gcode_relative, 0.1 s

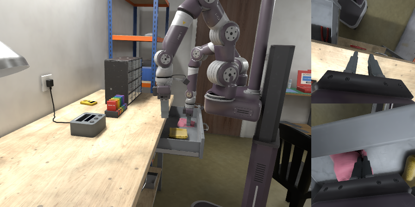R 341 -250 19, -1 0 -100, -34 94 0, 5. L 237 366 285, -8 -3 -100, -38 92 0, 32. Base. Camera -126 1128 562, 46 -85 -27, -88 -48 4

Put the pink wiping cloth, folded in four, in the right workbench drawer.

T1 G91 G1 X0.0 Y0.0 Z0.0 A0.0 B0.0 C0.0 S6.6
